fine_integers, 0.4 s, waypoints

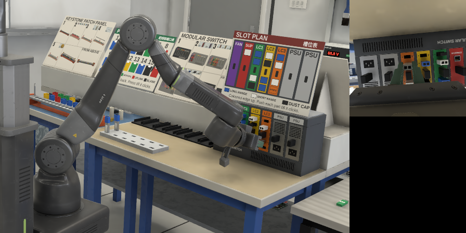R 505 -465 85, 92 -20 -33, 21 98 0, 18. Base. Camera -1107 -1046 574, 85 47 -24, 50 -86 7
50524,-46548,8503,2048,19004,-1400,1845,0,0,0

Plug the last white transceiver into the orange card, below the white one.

51674,-46733,8454,2003,19170,-1403,0,31,-14,6
